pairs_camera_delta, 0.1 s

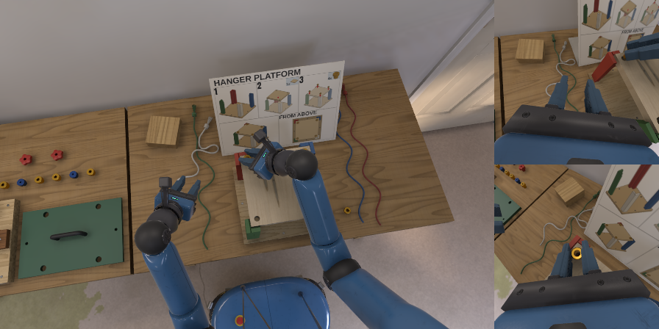R -1 -21 940, -58 -10 81, 52 -81 28, 21. L -161 54 901, 21 -48 85, 96 26 -10, 34. Base. Camera 1940, -1 -33 -94

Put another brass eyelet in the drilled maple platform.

R: position x=+0 y=+1 z=+3 grip=-10 | L: position x=+0 y=+0 z=+0 | base forward=+0 left=+0 turn_left=+0.0
